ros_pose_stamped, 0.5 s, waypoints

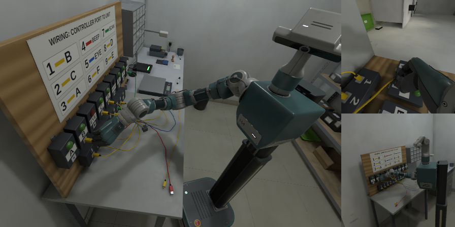R 698 -142 999, 76 -31 -58, 38 93 0, 0, tips 16 39 123, 17 54 124, 6 45 63, -10 43 56, -22 41 51. Base. Camera 610 337 1562, -32 -69 -65, -94 30 15
pose: {position: {x: 0.6976, y: -0.1424, z: 0.9992}, orientation: {x: 0.171, y: 0.871, z: -0.087, w: 0.453}}
gripper: {position: 0.0000}
thumb: {thumb_x: 0.0160, thumb_y: 0.0390, thumb_z: 0.1234}
index: {index_x: 0.0166, index_y: 0.0541, index_z: 0.1242}
middle: {middle_x: 0.0065, middle_y: 0.0448, middle_z: 0.0628}
ring: {ring_x: -0.0101, ring_y: 0.0428, ring_z: 0.0559}
little: {little_x: -0.0219, little_y: 0.0415, little_z: 0.0511}
base: {forward: 0.0000, left: 0.0000, turn_left: 0.000}

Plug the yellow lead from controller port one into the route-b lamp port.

pose: {position: {x: 0.7046, y: -0.1467, z: 0.9992}, orientation: {x: 0.172, y: 0.871, z: -0.089, w: 0.451}}
thumb: {thumb_x: 0.0181, thumb_y: 0.0655, thumb_z: 0.1107}
index: {index_x: 0.0210, index_y: 0.0294, index_z: 0.1114}
middle: {middle_x: 0.0064, middle_y: 0.0451, middle_z: 0.0636}
ring: {ring_x: -0.0103, ring_y: 0.0431, ring_z: 0.0556}
little: {little_x: -0.0214, little_y: 0.0415, little_z: 0.0510}
base: {forward: -0.0003, left: 0.0001, turn_left: 0.000}
